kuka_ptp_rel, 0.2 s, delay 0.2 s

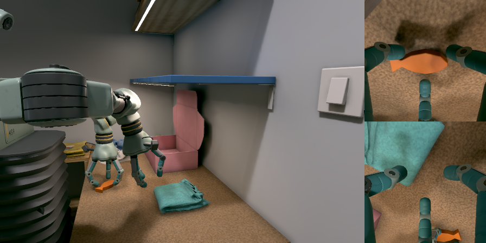R joints 100 38 -102 113 -129 93 48, 516 -163 92, 27 0 -96, -96 -3 -27, 54, tips 0 -35 146, 31 18 146, -30 17 146. L joints 82 14 -91 116 -134 110 152, 376 -5 22, 0 -1 -100, 7 100 -1, 59, tips 0 38 142, 32 -19 142, -32 -19 142. Torso joints 269. Base. Camera 463 -840 385, 23 96 -17, 97 -23 1

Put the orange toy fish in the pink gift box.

R: GRIP(54.1)
L: PTP_REL {A1 -0.09, A2 -0.01, A3 -0.06, A4 0.00, A5 -0.09, A6 -0.05, A7 0.05}
L: GRIP(62.3)
